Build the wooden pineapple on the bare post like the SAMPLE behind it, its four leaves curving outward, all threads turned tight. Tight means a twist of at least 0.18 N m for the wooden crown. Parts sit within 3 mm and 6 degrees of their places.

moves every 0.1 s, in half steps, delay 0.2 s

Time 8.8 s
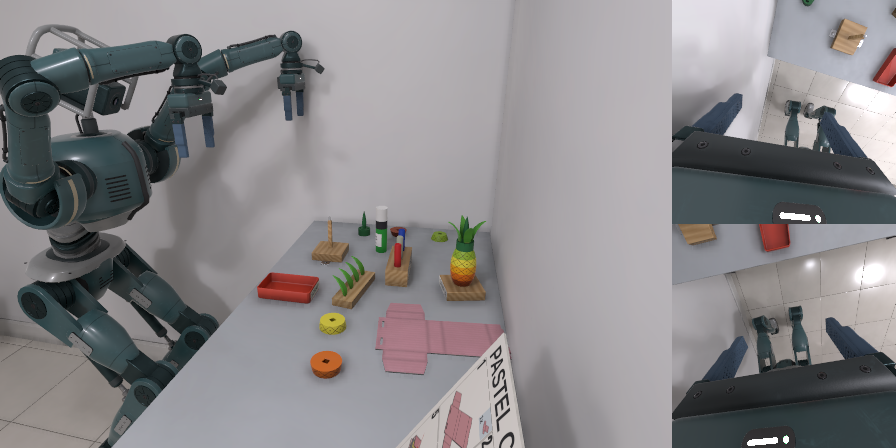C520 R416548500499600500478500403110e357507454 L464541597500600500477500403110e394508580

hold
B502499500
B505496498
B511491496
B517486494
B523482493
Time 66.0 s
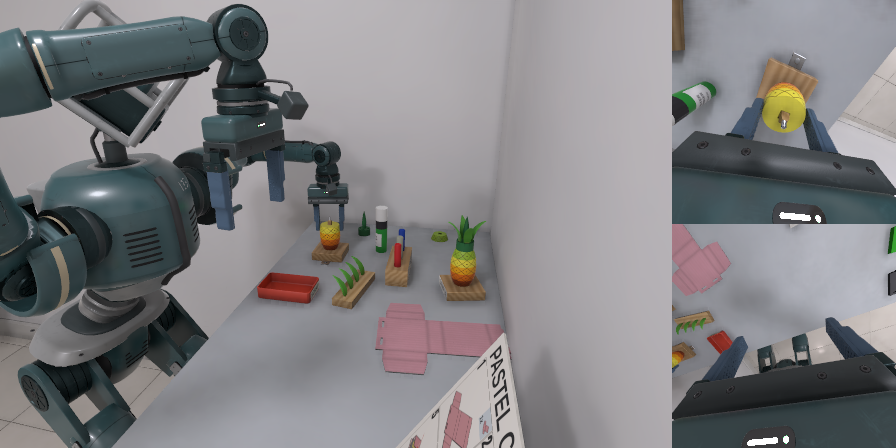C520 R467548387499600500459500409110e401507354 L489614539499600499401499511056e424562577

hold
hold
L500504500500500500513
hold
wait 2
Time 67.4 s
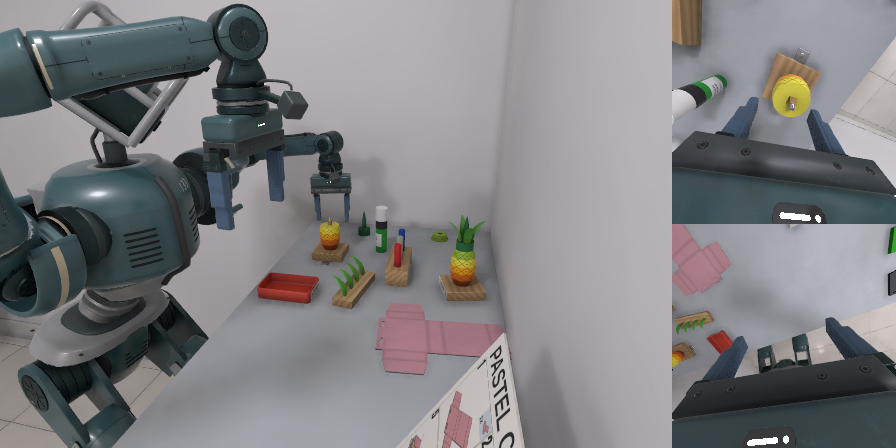C520 R467548387499600500459500409110e401507354 L493607542500600499400500509069e426563577

L582508561483436496500
L585510556481430493500
L589510549482428491500
L593510540482430489500
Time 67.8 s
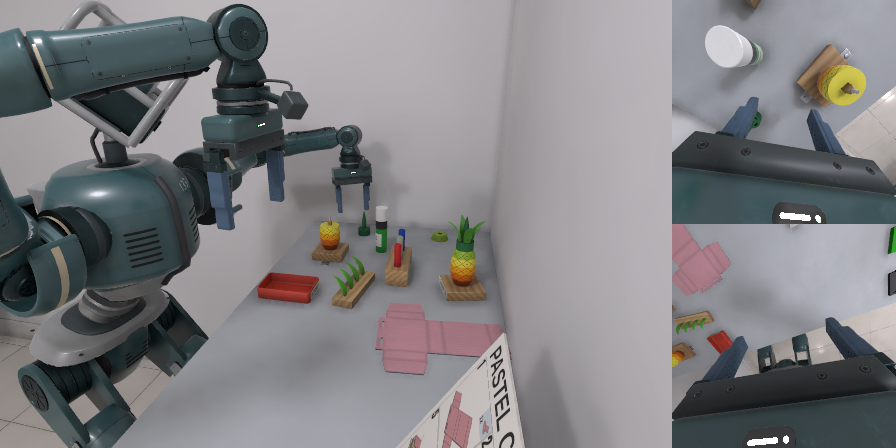C520 R467548387499600500459500409110e401507354 L509606555502599489403499475069e435563576

L600510531485428486500
L603510523485428484500
L605510516488428481500
L607510508491428479500
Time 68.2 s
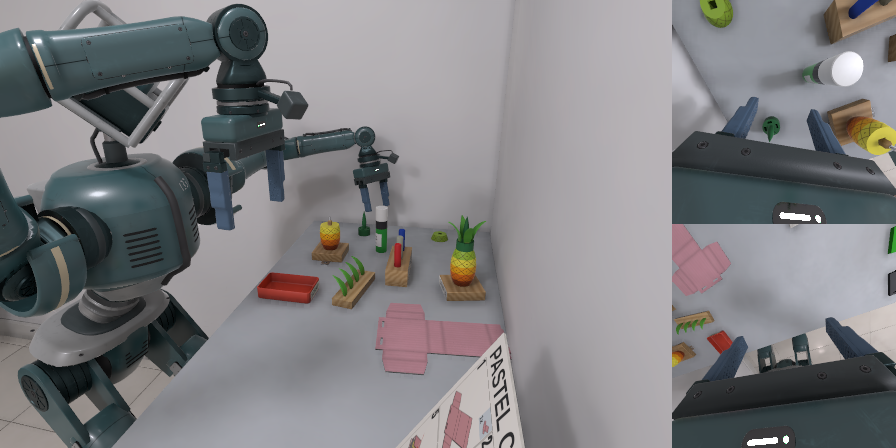C520 R467548387499600500459500409110e401507354 L529608564517597481429499430069e444564574

L610508498493430480500
L611510492495434480500
L608516490496448483500
Re502500500 L598522487499468487500e576510451
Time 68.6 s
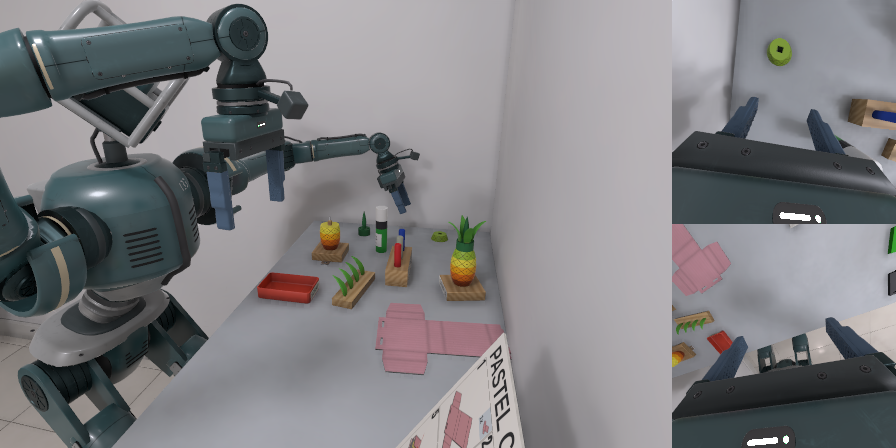C520 R467548387499600500459500409110e401507354 L551610566538592488472499404069e455566569

L577526490501484494500
L545524495
L519522498500498498500
hold
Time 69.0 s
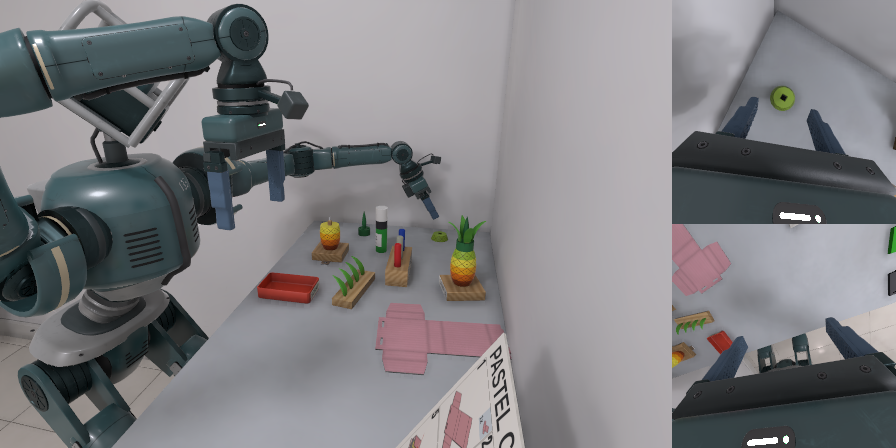C520 R467548387499600500459500409110e401507354 L571614563547588498498499400069e470568560

hold
hold
L500500500
hold
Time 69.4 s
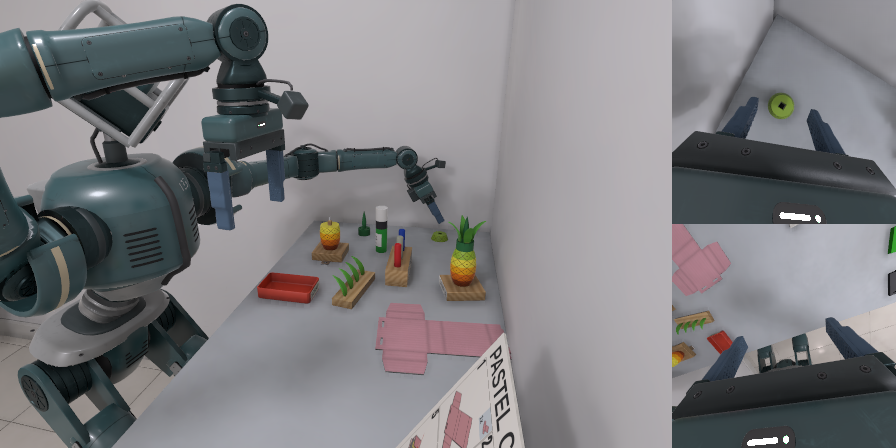C520 R467548387499600500459500409110e401507354 L573617563547588499499499400069e472569558

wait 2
L502510499
L506522499
L511540499502500500500
L511552497
L509556498
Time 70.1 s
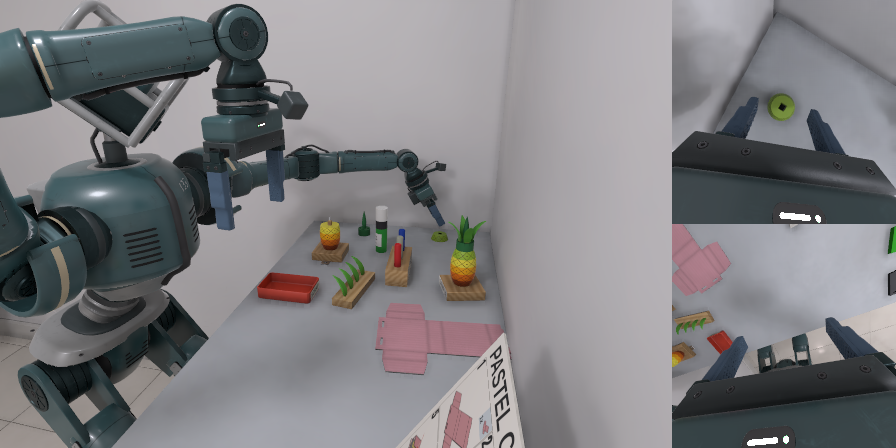C520 R467548387499600500459500409110e401507353 L574620563548588499499499400069e473570557

L504548501
L502536500
L500524500
L500512500
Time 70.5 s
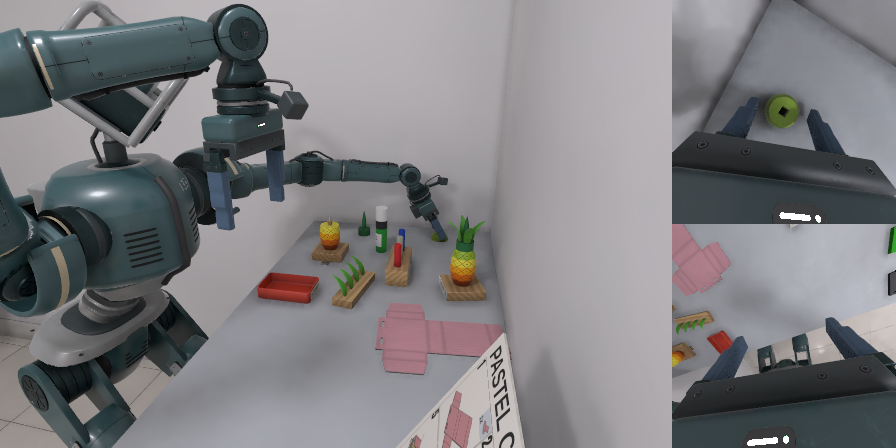C520 R467548387499600500459500409110e401507353 L576631563547588500499500400069e475573555

hold
hold
L500500498500500500496
hold
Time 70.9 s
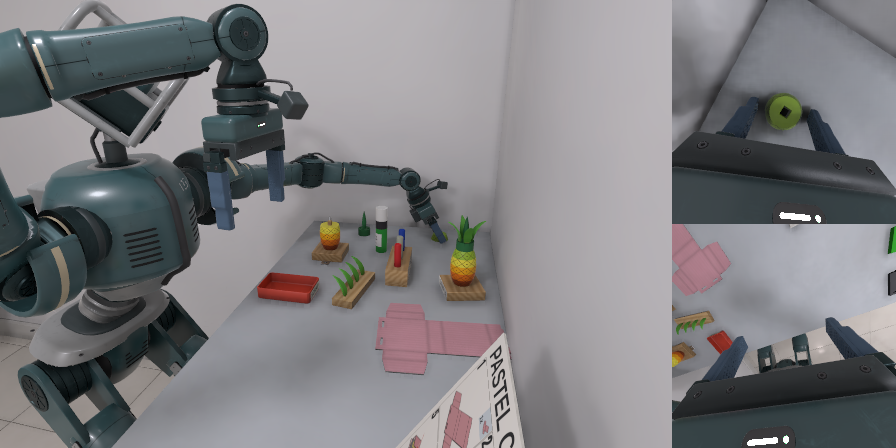C520 R467548387499600500459500409110e401507353 L576633563548588500499500400069e475574554

L500500500500500500496
hold
L500500500500500500496
hold
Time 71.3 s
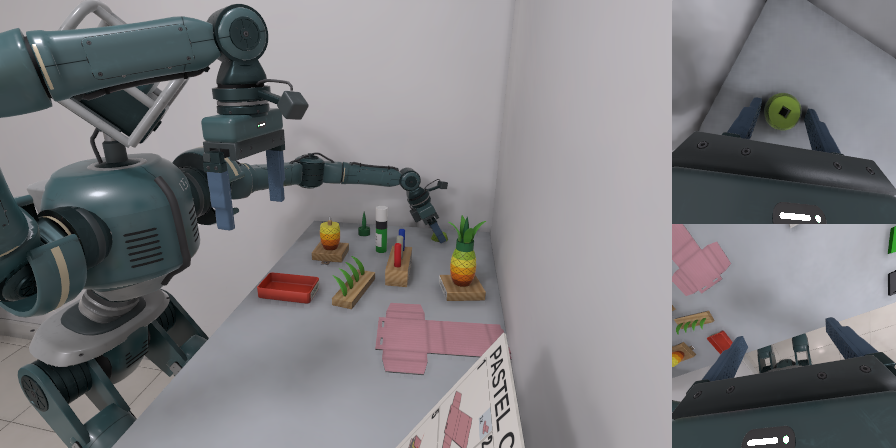C520 R467548387499600500459500409110e401507353 L576633563548588500499500400061e475574554

L500500500500500500496
hold
L498500500500500500496
hold
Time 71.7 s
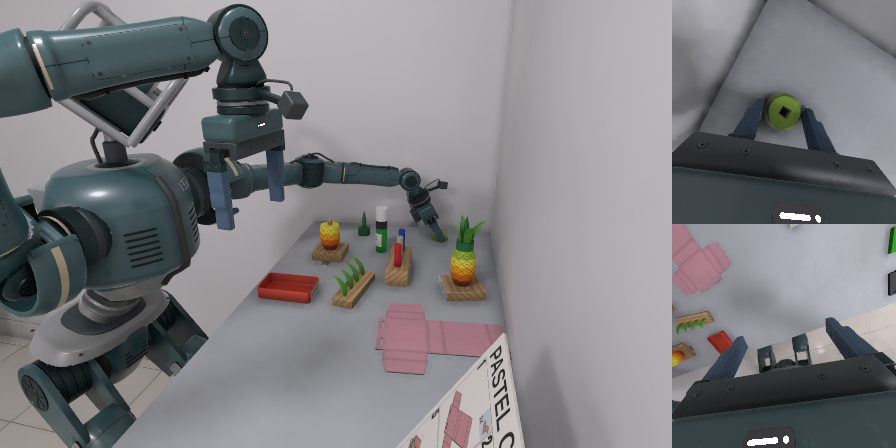C520 R467548387499600500459500409110e401507353 L576633563548588500499500400053e475574554

L500500500500500500496
hold
hold
L500504500500500500496
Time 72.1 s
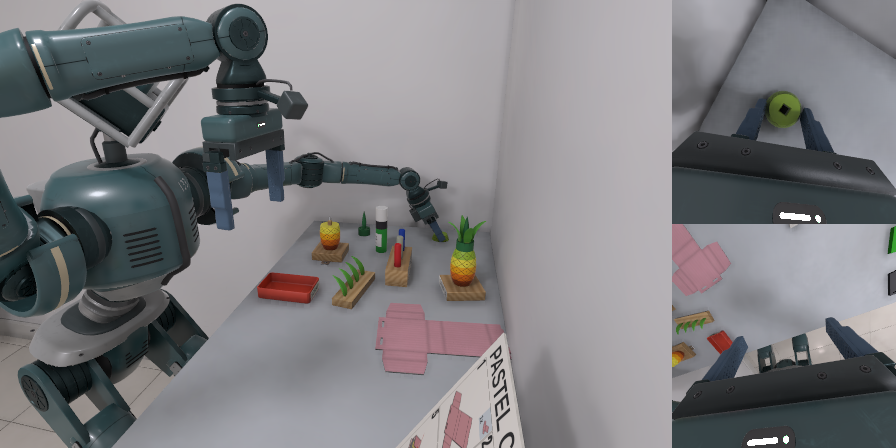C520 R467548387499600500459500409110e401507353 L576633562548588500499500400049e475574555

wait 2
L500492500
L500476500
L498450500500500500496
L496426499500504500496
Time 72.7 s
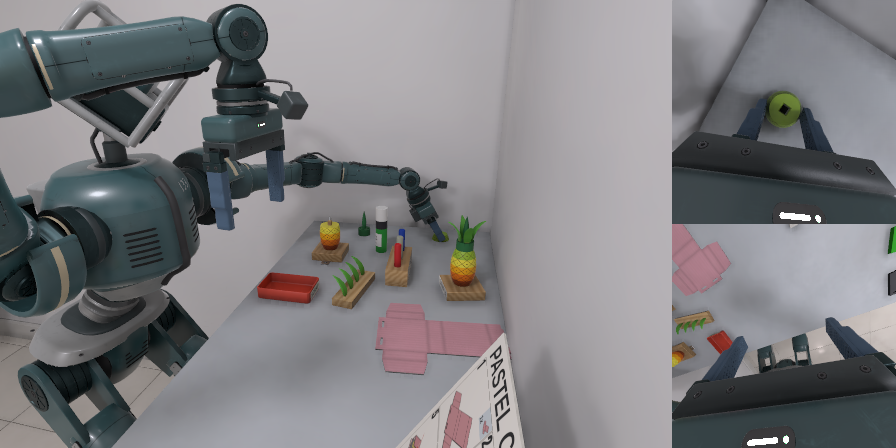C520 R467548387499600500459500409110e401507353 L576632562548588500499500400047e475574555

L488410497500512500500
L490440498500512500496
L496480499
L500500498500500500496
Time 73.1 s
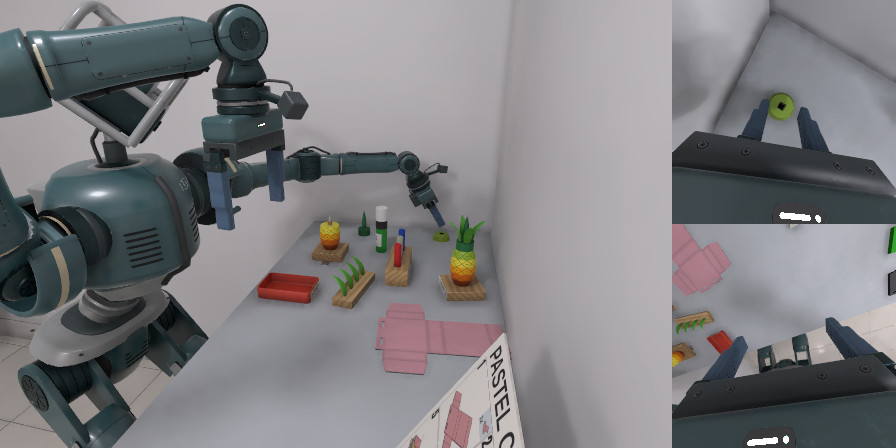C520 R467548387499600500459500409110e401507353 L575618562548588498495500400040e473570557

hold
L500500500500500500496
hold
L500502500500500500496
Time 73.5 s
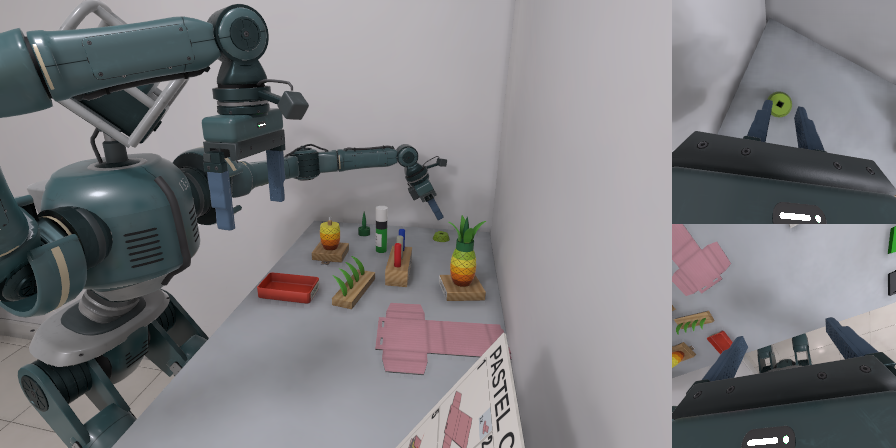C520 R467548387499600500459500409110e401507354 L574615562548588497493500400032e472569558

hold
L500500500500500500496
hold
L500500500500500500496
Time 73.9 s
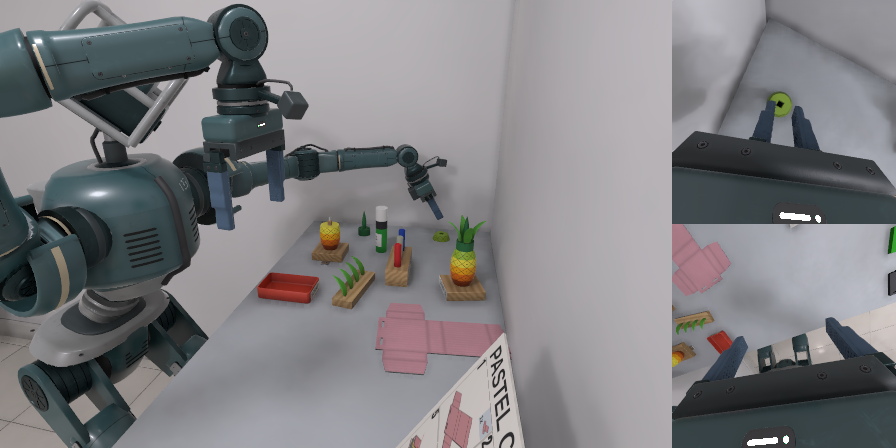C520 R467548387499600500459500409110e401507353 L574615562548588497493500400024e472569558

hold
L500500500500500500496
hold
L500500500500500500497
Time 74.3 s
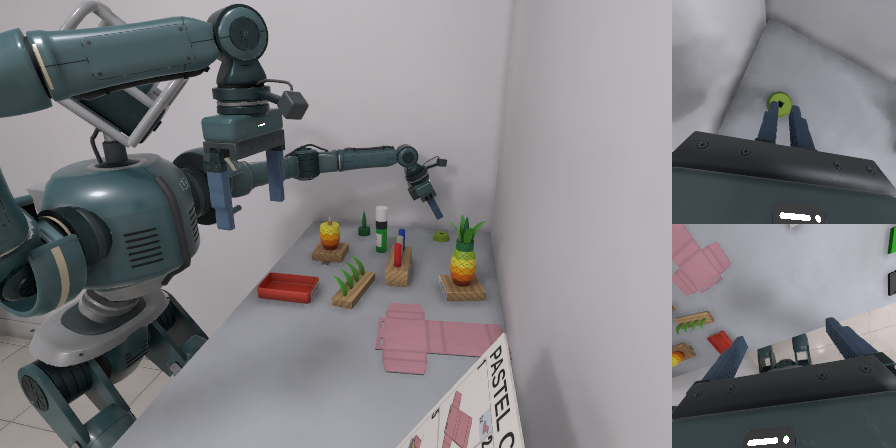C520 R467548387499600500459500409110e401507353 L574615562548588497493500400016e472569558

hold
L500500500500500500497
hold
L500502500500500500522
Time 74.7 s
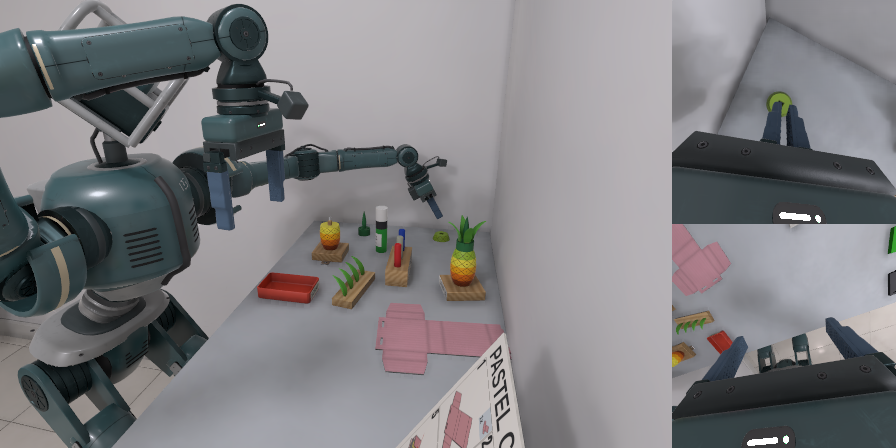C520 R467548387499600500459500409110e401507353 L574615562548588497493500400009e472569558

L504506501
L508510500500498500527
L512512501
L512514501500496500521
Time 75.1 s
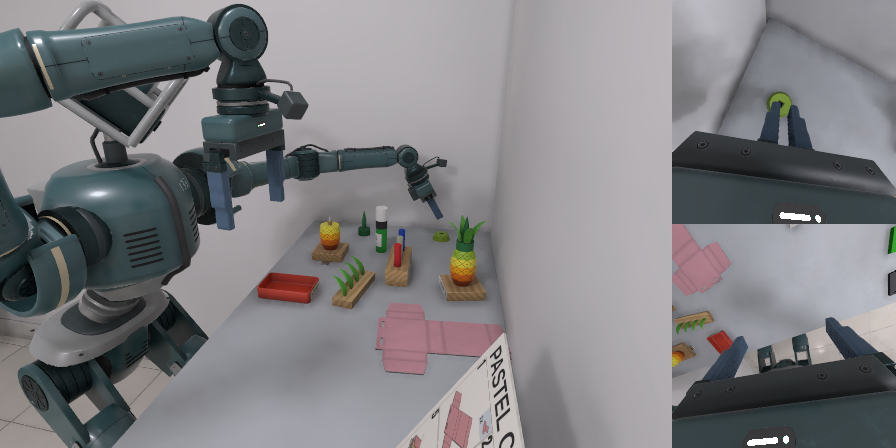C520 R467548387499600500459500409110e401507353 L574616562548588497493500400017e473569557

L512516503500496500500
L512516501500496500515
L510516502500496500500
L508518500500496500512
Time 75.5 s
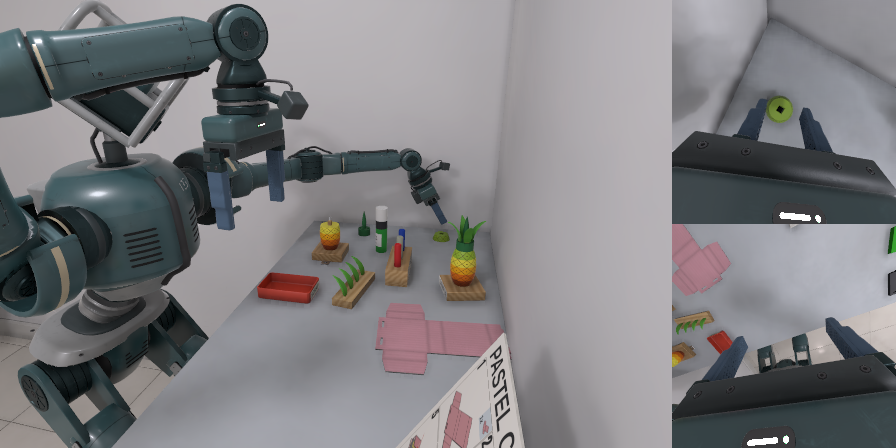C520 R467548387499600500459500409110e401507353 L577619562548588498496500400047e476571555

L508526500500496500500
L508536502500496500500
L504544501
L500546500
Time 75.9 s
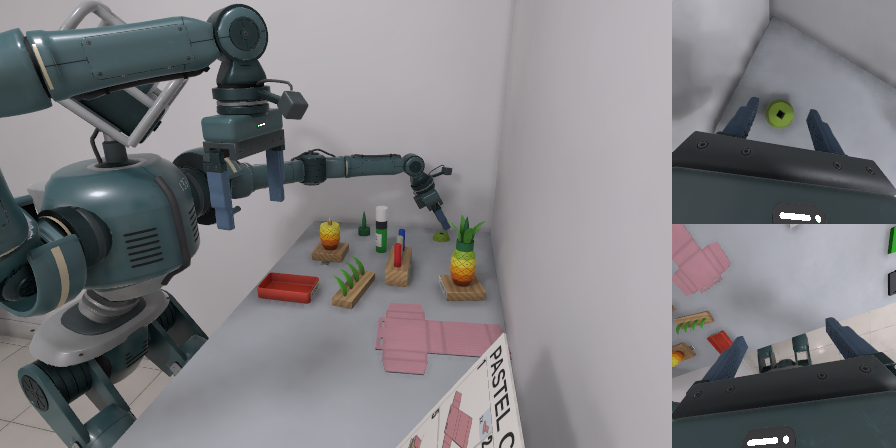C520 R467548387499600500459500409110e401507353 L579623562548588499499500400068e478572552

L500538500
L500524500
L500512500
L500504500500500500496
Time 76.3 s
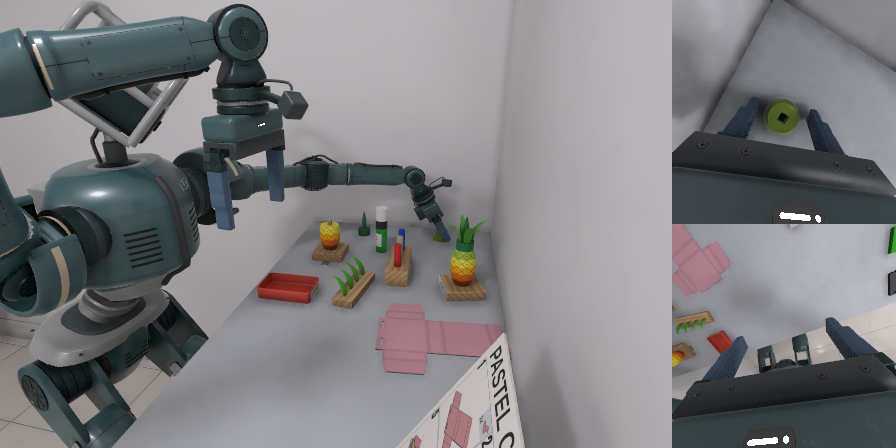C520 R467548387499600500459500409110e401507353 L579632562548588500500500400068e479575550

hold
hold
L500504500500500500496
hold
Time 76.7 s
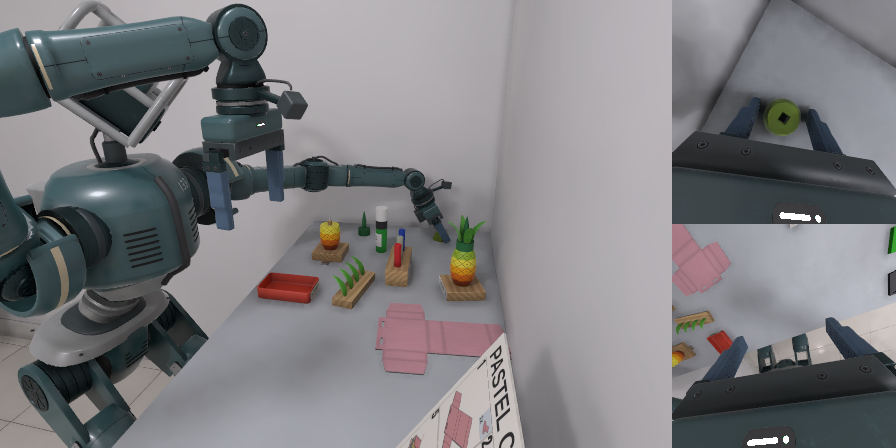C520 R467548387499600500459500409110e401507353 L579633563548588500500500400064e479576550

L500504500500500500496
hold
L500504500500500500496
hold
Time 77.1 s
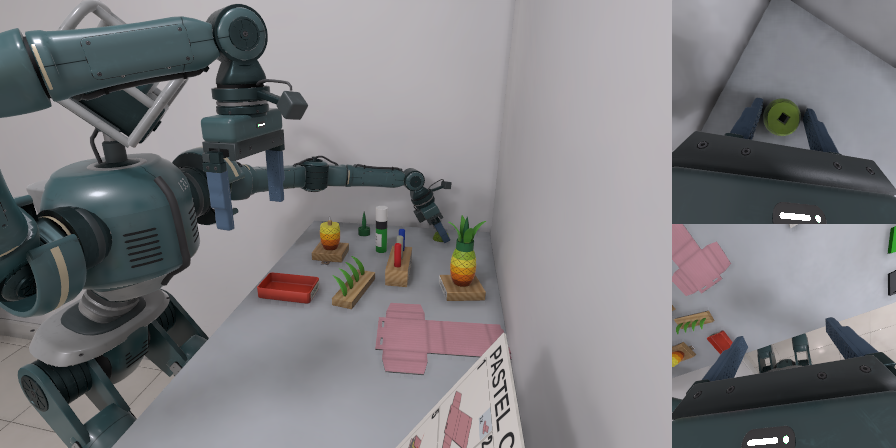C520 R467548387499600500459500409110e401507353 L579633562548588500500500400057e479576551

L500504500500500502496
hold
L500504498500500500496
hold
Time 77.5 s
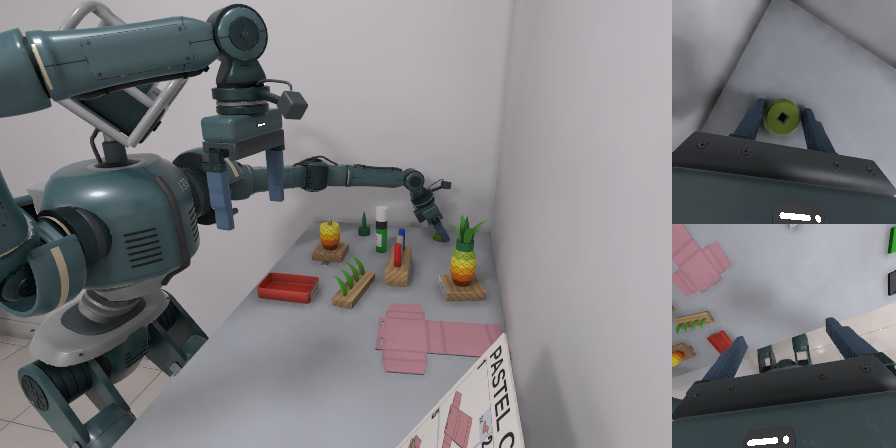C520 R467548387499600500459500409110e401507353 L579633563548588500500500400051e479576551

hold
hold
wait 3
L500492500
L496480501
